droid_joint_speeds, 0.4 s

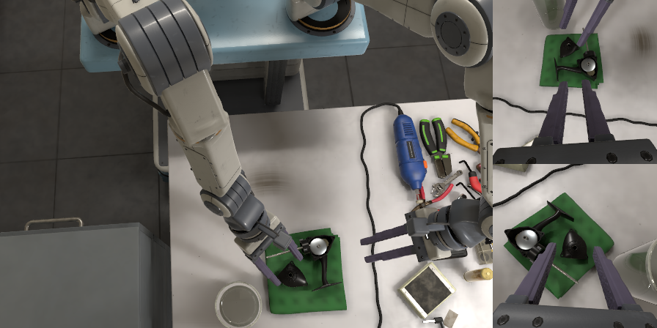R joints -26 50 113 152 23 12, 745 86 65, 46 42 -78, 68 -74 0, 54. L joints 24 48 93 42 61 43, 731 236 138, 6 -61 -79, -99 -11 0, 20. Torso joints 680. Camera 818 4 980, -30 2 -95, 8 100 0

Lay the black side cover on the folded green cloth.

[0.07, -0.50, 0.55, -0.05, 0.05, -0.02, 0.32, 0.00, 0.00, 0.00, 0.00, 0.00, 0.00, 0.75, 0.000]
